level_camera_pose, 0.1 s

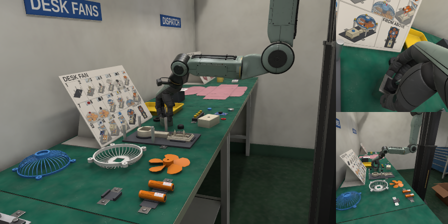R -27 313 1125, 0 100 0, -48 0 88, 38, tips 19 26 149, 30 83 150, 8 84 150, -14 49 72. Base. Camera 1156, -1 25 97, 100 6 0
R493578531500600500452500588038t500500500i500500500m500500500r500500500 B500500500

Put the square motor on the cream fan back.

R493575531500600500451500587023t502525494i499486497m500489497r500501497
